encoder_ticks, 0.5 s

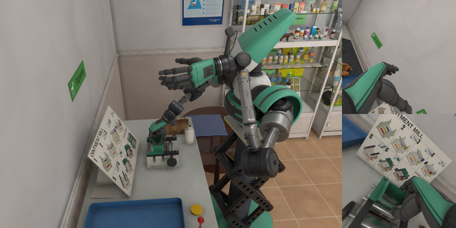R joints 33 41 -48 121 17 -90 66, 453 -135 121, 1 3 -100, 98 -21 1, 28, tips 15 16 124, 15 72 125, 7 45 63, -10 43 56, -22 41 51. L joints 76 46 -16 127 43 -95 124, 459 195 672, 74 -66 -11, -66 -75 4, 96, tips 15 12 123, 21 -106 124, 4 -106 125, -13 -107 122, -28 -104 102. Torso joints 335. Base. Camera 667 940 986, -22 -81 -53, -96 28 -2
2420,2510,1501,3430,2240,1021,2804,28,15,16,124,15,72,125,7,45,63,-10,43,56,-22,41,51,2917,2566,1865,3493,2536,969,3458,96,15,12,123,21,-106,124,4,-106,125,-13,-107,122,-28,-104,102,335,0,0,2048

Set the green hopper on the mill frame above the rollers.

2417,2513,1504,3432,2241,1027,2806,31,15,13,124,15,75,125,7,45,63,-10,43,56,-21,41,51,2917,2566,1864,3493,2536,969,3458,96,15,12,123,21,-106,124,4,-106,125,-13,-107,122,-28,-104,102,335,0,0,2048
